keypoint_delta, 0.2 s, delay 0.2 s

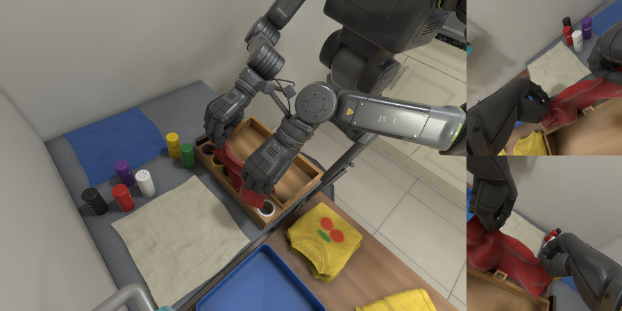R 10 469 419, -13 97 -20, -74 -23 -63, 0, tips 18 53 119, 23 60 126, 4 54 124, -13 53 122, -28 54 109. L 95 469 309, 7 99 13, 75 -14 65, 0, tips 18 -49 120, 23 -61 126, 4 -56 124, -12 -54 122, -27 -55 109. Base. Camera 608, 6 78 62, 100 -8 0

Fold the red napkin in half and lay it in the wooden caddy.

R519526515499500501499500501t502517490i498481492m501494497r500500500l500500500 L520526517500499501500499501t501480489i497520492m500505498r500500500l500500500 B500500500
